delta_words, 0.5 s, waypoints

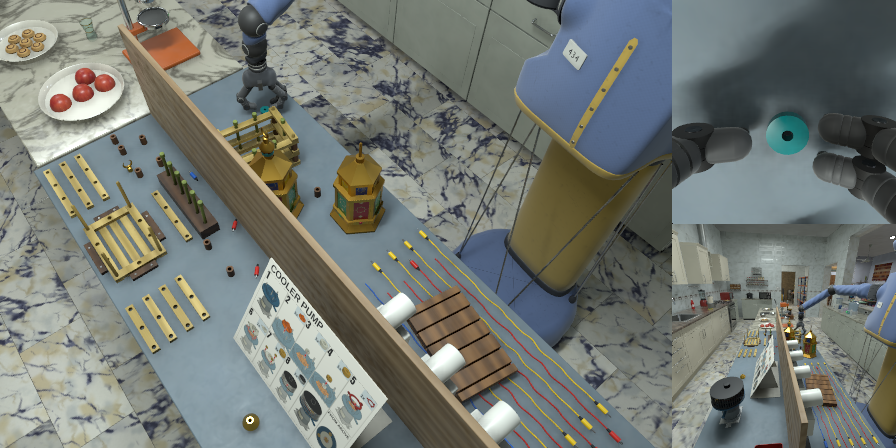R -252 1382 1422, 0 100 1, 99 0 15, 44, tips 0 -34 159, 15 32 160, -15 32 160. Base. Camera 2202, 0 83 56, 100 0 0

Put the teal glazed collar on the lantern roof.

R right 2 down 21 near 1 open 1t500500500i500500500m500500500 B500500500
